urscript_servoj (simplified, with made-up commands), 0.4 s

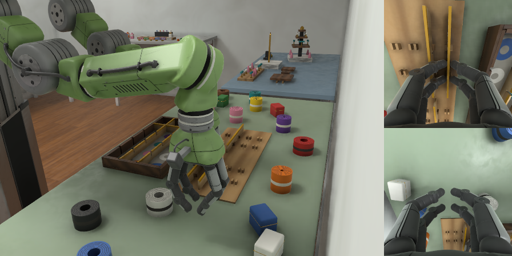R joints 29 -29 72 56 137 123 -42, 403 -378 83, 0 0 -100, -86 50 0, 10, tips 19 -13 146, 18 13 146, -18 13 146, -18 -14 146. L joints -41 9 36 48 37 -113 48, 444 -114 32, 0 0 -100, -86 50 0, 5, tips 18 11 146, 18 -10 147, -18 -10 147, -18 13 146. Torso joints 830. Base. Camera 349 -888 439, 9 92 -38, 99 -11 -3
right: servoj([0.5062, -0.5032, 1.2625, 0.9770, 2.3877, 2.1543, -0.7270])
right: rq_move(234)
right: set_thumb([0.019, -0.013, 0.146])
right: set_index([0.018, 0.013, 0.146])
right: set_middle([-0.018, 0.013, 0.146])
right: set_ring([-0.018, -0.014, 0.146])
left: servoj([-0.7081, 0.1594, 0.6244, 0.8344, 0.6492, -1.9784, 0.8317])
left: rq_move(245)
left: set_thumb([0.018, 0.011, 0.146])
left: set_index([0.018, -0.010, 0.147])
left: set_middle([-0.018, -0.010, 0.147])
left: set_ring([-0.018, 0.013, 0.146])
set_torso([0.830])
set_base([0.000, 0.000, 0.0000])

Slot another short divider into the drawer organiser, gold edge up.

right: servoj([0.5060, -0.5048, 1.2650, 0.9778, 2.3863, 2.1566, -0.7282])
right: set_ring([-0.018, -0.013, 0.146])
left: servoj([-0.7054, 0.1333, 0.6627, 0.8612, 0.6787, -2.0303, 0.8436])
left: rq_move(255)
left: set_thumb([0.018, 0.008, 0.145])
left: set_index([0.018, -0.002, 0.144])
left: set_middle([-0.018, -0.002, 0.145])
left: set_ring([-0.018, 0.004, 0.145])
set_base([0.000, 0.000, -0.0002])
